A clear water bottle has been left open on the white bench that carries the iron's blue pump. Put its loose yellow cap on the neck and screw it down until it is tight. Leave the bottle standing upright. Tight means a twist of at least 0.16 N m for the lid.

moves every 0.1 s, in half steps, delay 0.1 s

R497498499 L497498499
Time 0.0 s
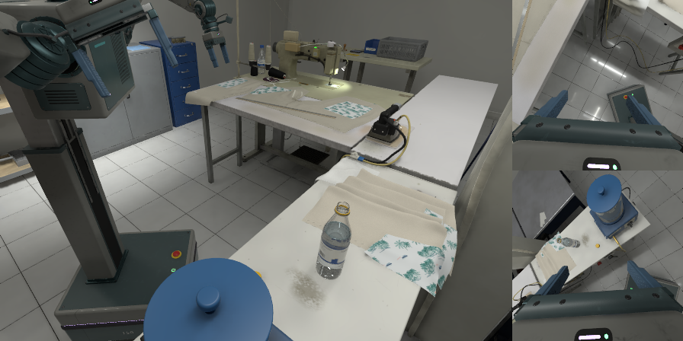C533 R451531364541588478412533467110e367485311 L463568565529595485469494405110e372489616

R498498501
R499502503501496502500
R502506510503492503500
R504512518504484505500
R507518525508476507500
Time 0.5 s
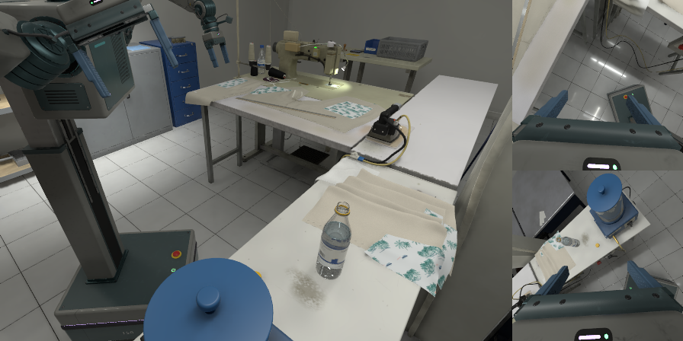C533 R451532365541589479412532465110e367485311 L463568565528595485469494405110e372489616

R510524535509468511500
R511530543512460512500
R512536554515454513500
R511538563518448511500
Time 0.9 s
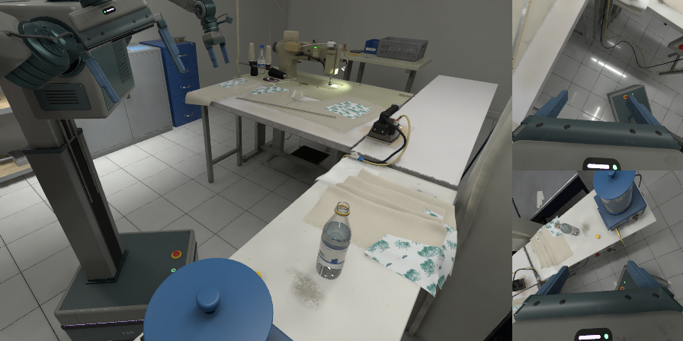C533 R453535370538592489417529453110e370486310 L463568564528595485469494405110e372489616

R513540571524442509500
R512540578528438507500
R512538583530434504500
R512536587535432499500
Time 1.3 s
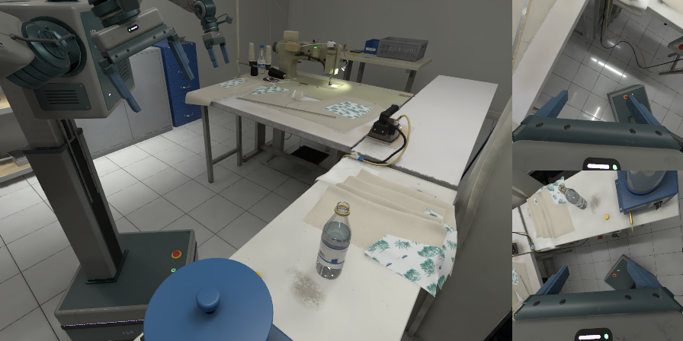C533 R456542381533594511433531433110e377490308 L463568565529595485469494405110e372489616

R511532592539432493500
R514526593543434489500 L498498501
R517520589546436481500
R520516586550442475500
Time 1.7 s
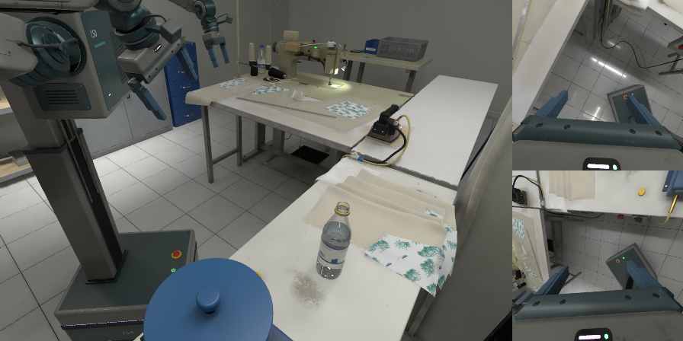C533 R458548395524588541462547420110e385496305 L463568564528595485469494405110e372489616

R524510581551448468500
R531508572553456462500
R539504561552466456500
R547506549550478451500e524590485
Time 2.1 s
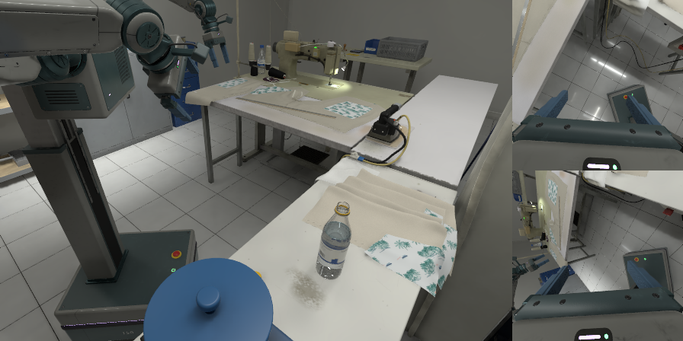C533 R462551409519569569495571430110e392506303 L463568564528595485469494405110e372489616

R554508532544488447500e519590489
R560514516538500445500e512592492
R564522501532510446500e506586493
R568534486524520447500e495582498
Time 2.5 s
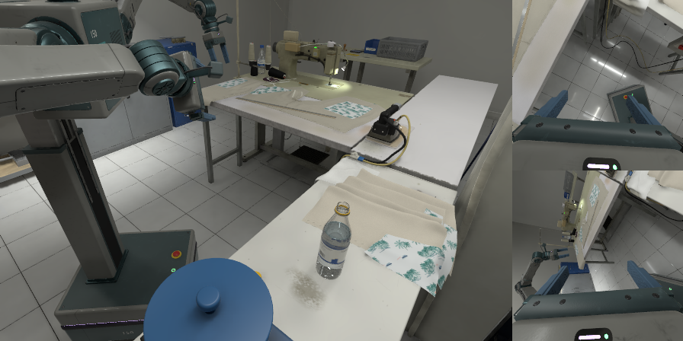C533 R470552415527542587523584452110e395520301 L463568565528595485469494405110e372489616

R569546473514530449500e490578498
R567560458504536452500e482576499
R563572445495542456500e477572502
R555586433485544463500
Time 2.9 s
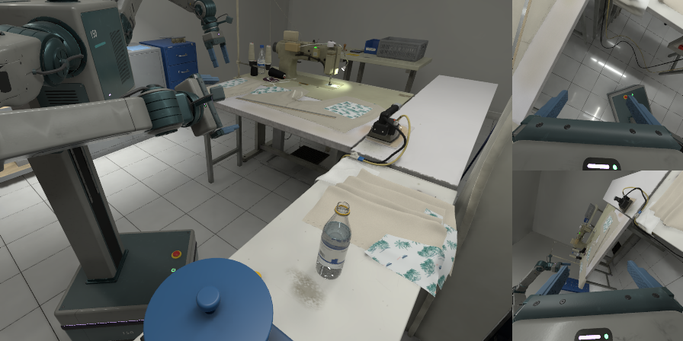C533 R482559412547522585541580457110e394534300 L463568564528595485469494405110e372489616

R546598424476546472500
R533608419470544478500e462558504
R521612416464542484500e460554505
R509618414460540490500e455550508
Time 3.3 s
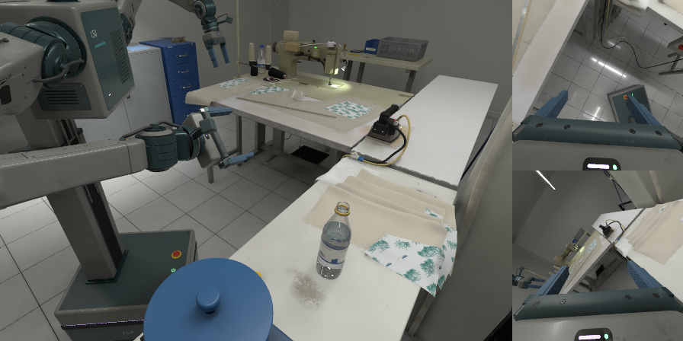C533 R490574401570518569542567439110e389544301 L463568564528595485469494405110e372489616

R496620414457536498500e459542506
R484618417455532503500e459536508
R476612423455528508500e459530508
R466606427457524511500e461526507
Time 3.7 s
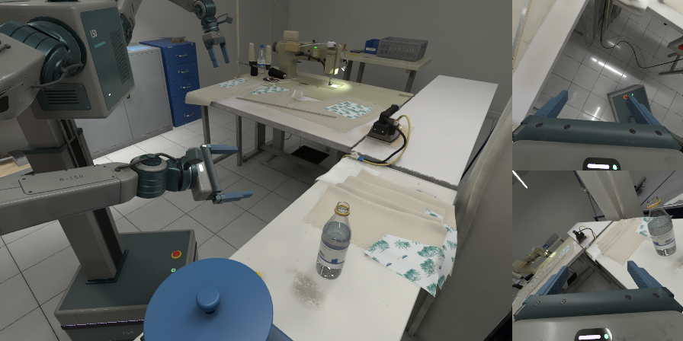C533 R491593388583528548530549418110e382553302 L463568564528595485469494405110e372489616

R463598434459520512500e466522507
R460588441462516513500e466516507
R461576450466512513500e472514506
R463564458473508513500e476510505
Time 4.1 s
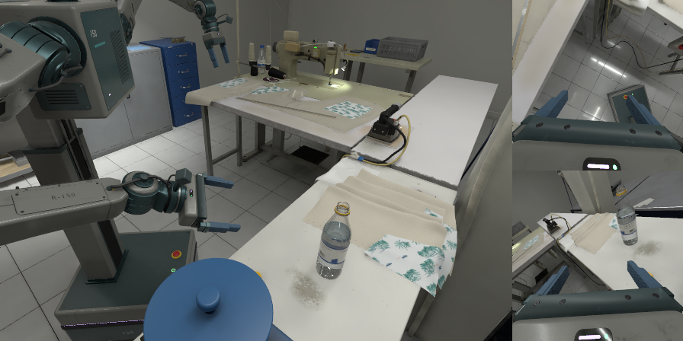C533 R486610377586542529517530406110e375557304 L463568564528595485469494405110e372489616

R469550466479506512500
R475538474483504510500
R481524482
R487512491494502505500
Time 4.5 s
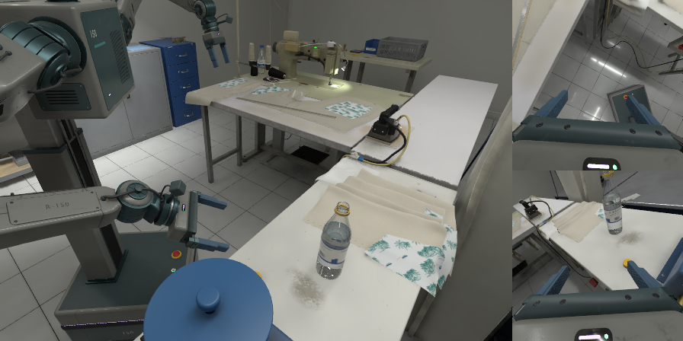C533 R481619371584551519511518402110e372559304 L463568564528595485469494405110e373489616

hold
hold
hold
hold
